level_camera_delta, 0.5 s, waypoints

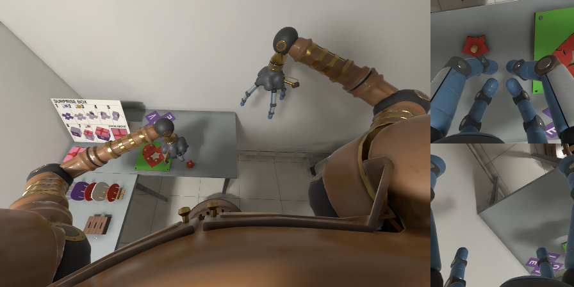R 251 556 570, 0 100 0, -98 0 -19, 195, tips 0 -110 179, 109 0 179, 0 109 179, -109 0 179. L -217 781 355, -1 100 0, -81 0 -58, 25, tips 0 22 179, 22 0 179, 0 -22 179, -22 0 179. Base. Camera 1686, 0 88 48, 100 0 0

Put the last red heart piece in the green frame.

R500500500500500500500t500500500m500500500r500500500 L553507484500508499500t500500500i500500500m500500500r500500500 B500501499
